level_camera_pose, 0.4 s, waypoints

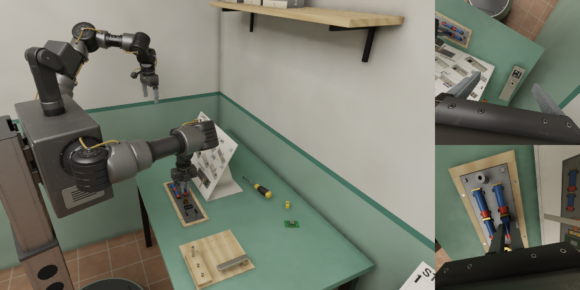R -147 847 1112, 0 100 -1, 91 1 41, 13. L -336 509 1435, 0 100 0, -62 0 79, 110. Base. Camera 874, 0 48 88, 100 -1 0
R463712528500600499591501541013 L416627609500600500438500579110 B500500500

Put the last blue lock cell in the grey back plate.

R463714528500600499591501541000
